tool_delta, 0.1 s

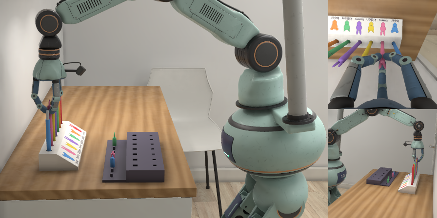R -325 393 1462, -1 100 -1, -40 -1 -92, 6, tips 0 -10 145, 9 5 145, -11 6 146. Base. Camera 558, 0 26 97, 100 -2 0

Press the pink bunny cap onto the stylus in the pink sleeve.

R500500506501501500494t499511494i484493490m519490488
